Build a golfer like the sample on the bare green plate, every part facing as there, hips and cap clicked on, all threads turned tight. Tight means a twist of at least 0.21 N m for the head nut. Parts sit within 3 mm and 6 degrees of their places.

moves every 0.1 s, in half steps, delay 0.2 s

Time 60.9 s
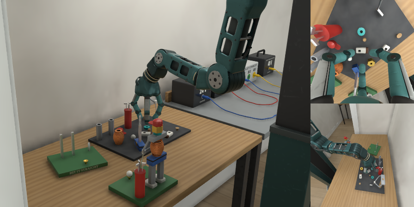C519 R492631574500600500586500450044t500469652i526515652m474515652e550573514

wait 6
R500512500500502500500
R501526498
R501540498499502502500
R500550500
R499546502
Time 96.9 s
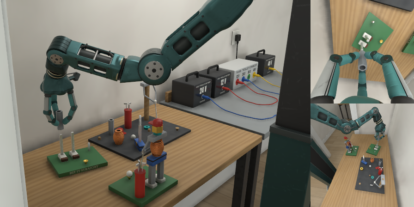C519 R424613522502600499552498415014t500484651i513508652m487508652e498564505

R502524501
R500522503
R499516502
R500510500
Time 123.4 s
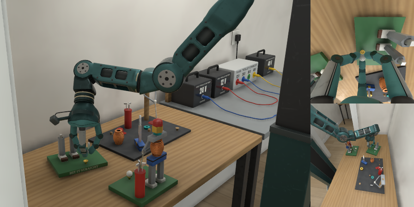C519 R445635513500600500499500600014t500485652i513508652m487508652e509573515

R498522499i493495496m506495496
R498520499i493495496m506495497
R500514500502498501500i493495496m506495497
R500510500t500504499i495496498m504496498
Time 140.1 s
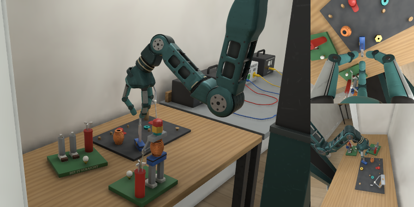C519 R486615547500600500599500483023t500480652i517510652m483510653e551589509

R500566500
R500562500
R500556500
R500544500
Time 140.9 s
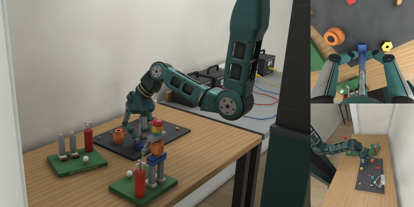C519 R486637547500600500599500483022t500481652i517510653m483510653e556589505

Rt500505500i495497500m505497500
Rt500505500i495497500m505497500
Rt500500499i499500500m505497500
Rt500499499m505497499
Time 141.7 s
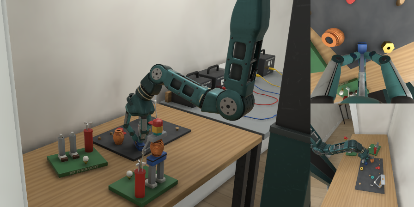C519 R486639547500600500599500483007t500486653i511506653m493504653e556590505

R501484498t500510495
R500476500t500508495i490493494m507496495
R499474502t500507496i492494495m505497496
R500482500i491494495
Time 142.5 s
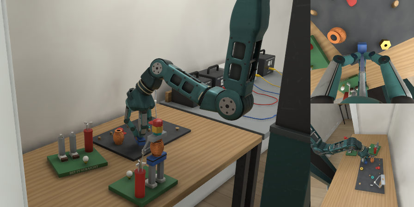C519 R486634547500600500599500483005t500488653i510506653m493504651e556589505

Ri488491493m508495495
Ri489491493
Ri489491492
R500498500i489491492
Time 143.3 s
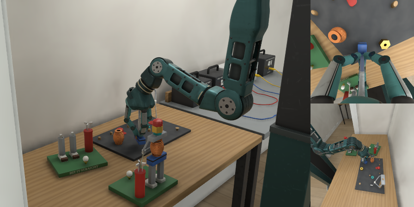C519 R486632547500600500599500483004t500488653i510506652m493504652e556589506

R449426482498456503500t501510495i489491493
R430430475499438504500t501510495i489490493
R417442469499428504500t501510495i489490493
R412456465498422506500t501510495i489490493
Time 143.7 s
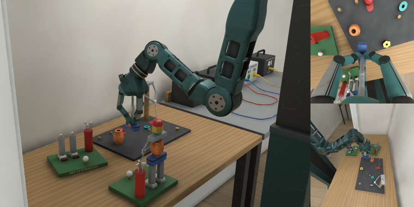C519 R478618544498600499600502507004t500488653i510506652m493504652e549589510

R410468464498420506500t501510495i489490493m507496496
R412476465500420507500t501510495i489490493
R412482465501422508500t501510495i489490493
R412488465501422508500t501510495i489490493
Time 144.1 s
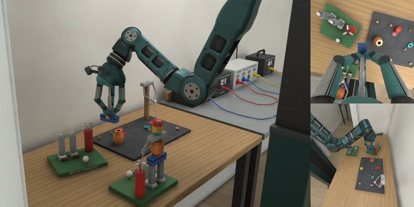C519 R460610537495600498580505560004t500488653i510506653m493504652e531583519

R414492467501424508500t501510495i489490493
R417498469501428508500t501510495i489490493
R428504474503436509500t501510495i489490493
R443508477501448508500t501510495i489490492
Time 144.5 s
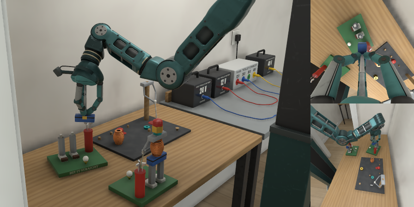C519 R441608530492600495535507593004t500488653i510506653m493504652e512573524

R460512484501462506500t501510495i489490492
R474514489502474504500t501510495i489490492
R486514495t501510495i489490493m506496496
R496510499t501510495i489490493
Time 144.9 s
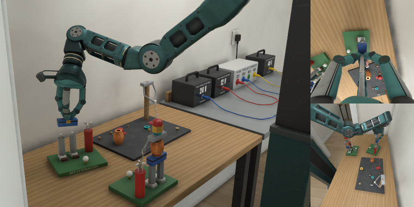C519 R430610525490599493501507600004t500488653i510506652m493504652e499562525

R500506500500500500500t501510495i489490493
Rt501510495i489489493
Rt501510495i489489493m506497497
Rt501510495i489489492
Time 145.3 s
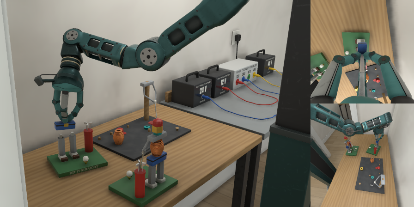C519 R429612525489599494497506600004t500488653i510506653m493504652e497560525

Rt501510495i489489492
Rt501510495i489489492
R502498501t501510495i489489492
Rt501510495i489489492
Rt501510495i489489492
Rt501510495i489489492
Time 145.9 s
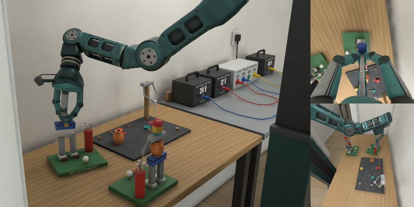C519 R429612525489599494497506600004t500488653i510506653m493504652e497560525

R500502500t501510495i489489492
R500510500500498500500t501510495i489489492
R501520498t501510495i489489492m505497497
R501524498t501510495i489489492
R500524500t501510495i489489492
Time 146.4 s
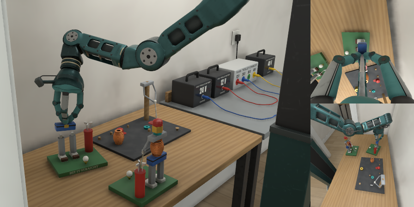C519 R429614525489599494497506600004t500488653i510506653m493504652e497559525

R500516500t501510495i489489492
R500512500t501510495i489489492
Rt501510495i489489492
Rt501510495i489489492
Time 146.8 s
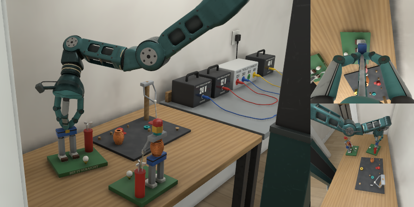C519 R429618525489599494496506600004t500488653i510506652m493504652e497559525

Rt501510495i489489492
R500498500t501510495i489489492
Rt501510495i489489492
Rt501510495i489489492
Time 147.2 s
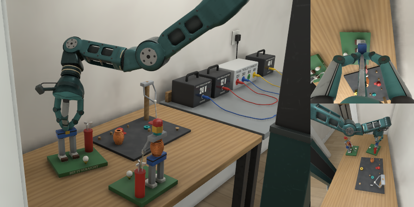C519 R429619525489599494496506600004t500488653i510506653m493504652e497560525

Rt501510495i489489492m504497498
Rt501510495i489489492
R500500500500498500500t501510495i489489492
R500500500500496500500t501510495i489489492
R500502500500496500500t501510495i489489492
R498506499500496500500t501510495i489489492
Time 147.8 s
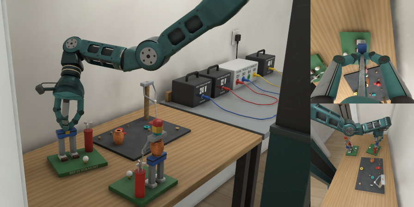C519 R429619525490599494496506600004t500488653i510506653m493504652e497559525

R498512499t501510495i489489492
R500516500t501510495i489489492
R501522498t501510495i489489492
R500528500t501510495i489489493
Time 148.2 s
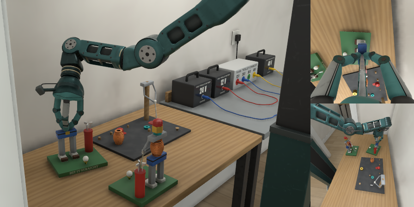C519 R429619525489599494493506600004t500488653i510506652m493504652e496558525

R498530499t501510495i489489493
Ri488493494m510494495
hold
R498530499
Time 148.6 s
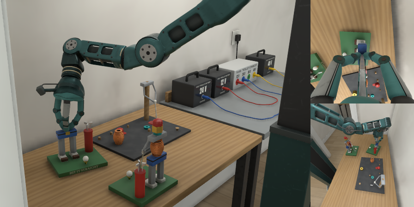C519 R429619525488599494493506600004t500488652i510506652m493504651e495557525

hold
hold
R498522499t500519489i477487484m521488485
R498514499t500520489i476486483m522487484
R498508499t500507497i491495496m508496496
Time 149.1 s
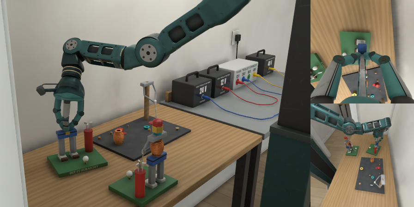C519 R429619525488599494493506600004t500488652i510506652m494504651e495557525

R500500497t500499500i501500500m499501500
Rt500498500i501501500m498501500
Rt500498500i502501500m498501500
Rt500498500i502501500m498501500
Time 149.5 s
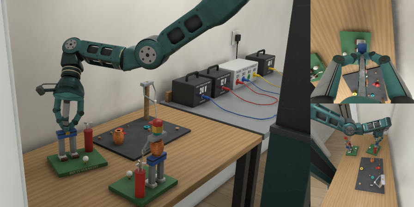C519 R429619525490599494493506600006t500487653i511506653m493504652e496558525

R500498500t500496500i504502500m494503501
R500488500i504502500m493504501
R500472500t500498500i502501500m493504501
R502454501m497502501
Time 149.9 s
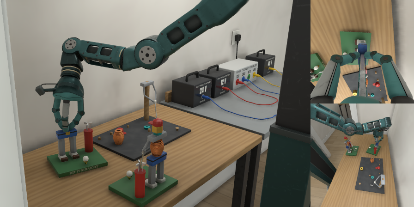C519 R429619525490599494493506600014t500483653i514508652m489506652e496558525

R502438501
R502436501
R500442500
R500460500501502506500
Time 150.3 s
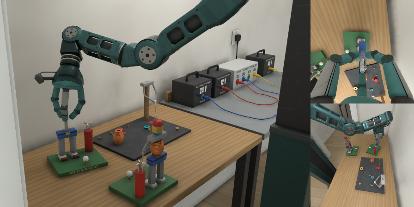C519 R429608525489599494493506600019t500482653i515509652m484509653e496559525

R500474500504502512500
R503476500505504518500
R503466500504506522500t500498500i502501500m498501500
R506462499503508519500t500492500i507504500m493504500
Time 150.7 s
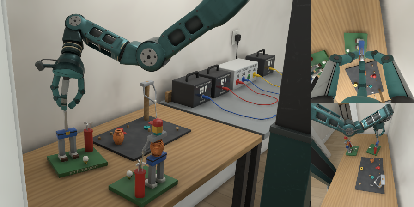C519 R429600525484599495494504600019t500482653i515509652m484509653e497560525

R508464503502510514500t500487500i512507500m489506500
R513474509498514506500t500489500i511506500m490506500
R522482518493520500500
R532490527492526494500
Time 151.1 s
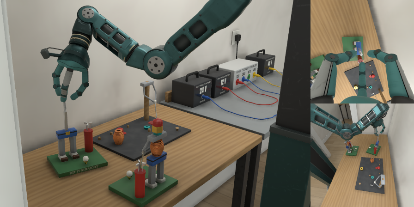C519 R430592525471596499501501600038t500472653i523513652m477513653e502565523

R540496533491532489500
R545502536490534486500
R547506538493534485500
R547510538493534485500
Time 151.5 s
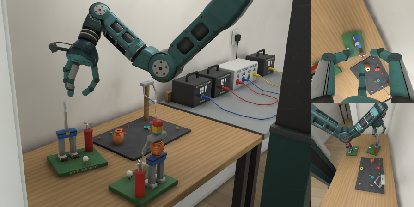C519 R437591531476597498521507598047t500468653i528516652m472516653e507568526

R549516539494534484500
R549522539495534482500
R549530539497532481500
R549536539497532483500
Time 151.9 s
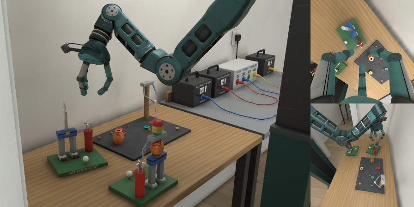C519 R448593539486599498545508589048t500468653i528516652m472516653e512572528

R549546539498534486500
R549560539501536491500
R545572536502534494500
R540584530502530497500
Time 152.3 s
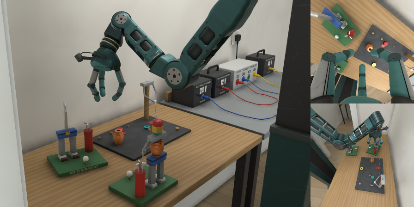C519 R458602547497600498566504575048t500468653i528516652m472516653e519575529

R530588523501522498500
R520582514501514498500
R510570507503508500500
R503552502502504501500
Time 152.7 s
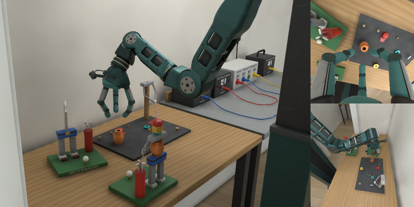C519 R466619553499600499580501560048t500468653i528516652m472516653e529581526

R502536501
R500522500
R500514500
R500506500
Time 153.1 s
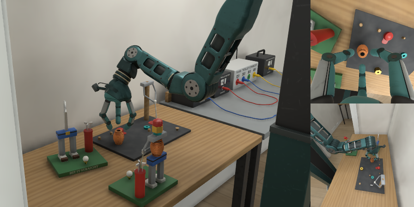C519 R467630554499600499581501558048t500468653i528516652m472516653e533583524

hold
hold
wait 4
R500514500501502498500
R500528500
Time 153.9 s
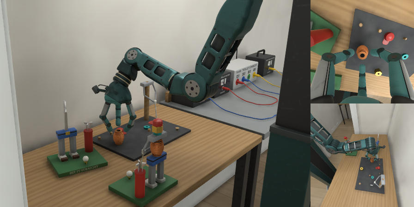C519 R467631554499600500581501558048t500468653i528516652m472516653e533583524

R501538498
R500538500t500504500i498499500m503498500
R500530500t500506500i496497500m505497500
R500518500t500506500m505497500
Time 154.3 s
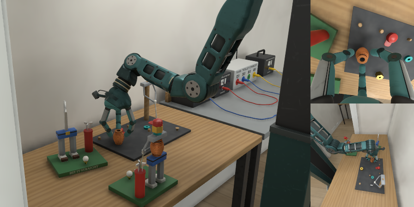C519 R467637554500600500582500557047t500468653i528516652m472516653e533583523

R500508500t500505500i496497500m505497500
Ri496497500
Rt500502499i498499499m503498498
Rt500505497i494496497m507496496
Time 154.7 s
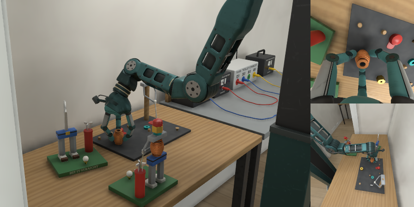C519 R467640554500600500582500557036t500475653i524514653m477513653e533583523

Rt500508496i491495495m510494495
Ri491495496
Rt500507498
R500496500t500505499i494496498m508496497
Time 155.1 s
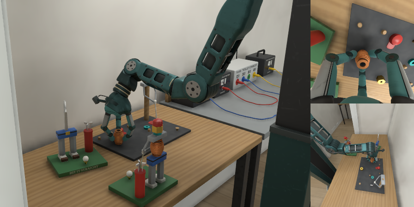C519 R467641554500600500582500557033t500476652i523513652m478513652e533583523

R500490500
R500480500
R500476500
R500476500
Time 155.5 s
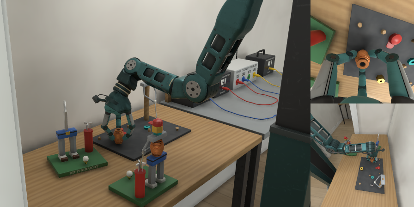C519 R467639554500600500582500557034t500476652i523513652m478513652e533583523

R500484500t500506497i492495497m509495497
Rt500507497i491495496m510494496
Rt500508497i490494496m511494496
hold
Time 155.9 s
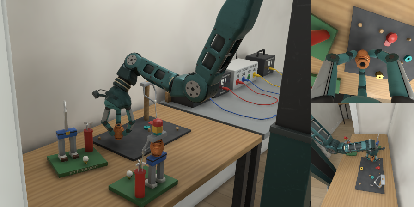C519 R467635554500600500582500557033t500476652i523513652m478513652e533583523

hold
R500488500
R500472500
R498450499
R495434497
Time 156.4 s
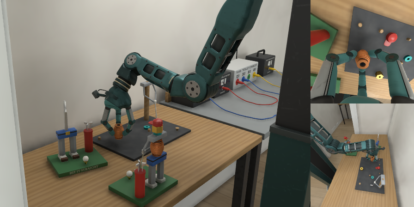C519 R467635554500600500582500557033t500476652i523513652m478512652e533583523

R490416493500498500500
R486404488
R480400483501496498500
R472404478500496497500
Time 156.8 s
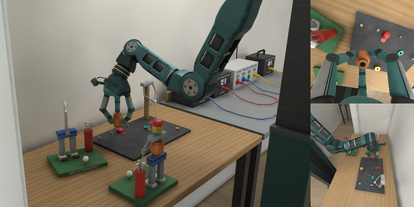C519 R466621553499600500582500558033t500476652i523513652m478512652e531582525

R462410471498496499500
R455416466498494499500
R447424461500492500500
R440432453500492500500
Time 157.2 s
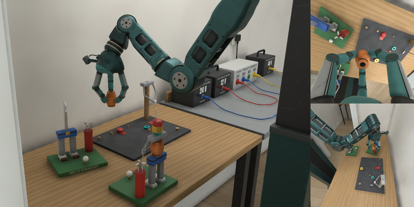C519 R460601549500600500580500560033t500476652i523513652m478512652e522577528

R433442446500490500500
R428454445499490502500
R427468444499490502500
R430482446498490499500
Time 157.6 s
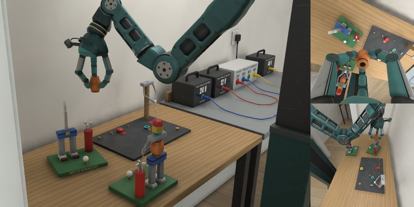C519 R448586539500600500576499565033t500476652i523513652m478512652e508569528

R440494453500492500500
R453504462499494502500
R468510475499496502500
R481514485
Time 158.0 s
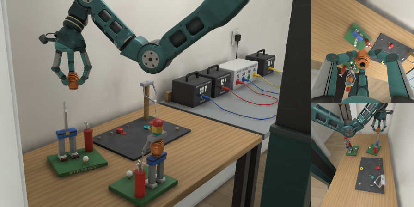C519 R433582528501600500571499570033t500476652i523513652m478512652e498561523

R490512493500498503500
R498510499
hold
R502502501
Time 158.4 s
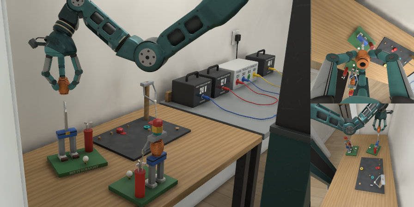C519 R428585524500600500570500572033t500476652i523513652m478512652e496559521

hold
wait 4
R500510500498500499500
R500520500500500497500
R502526501
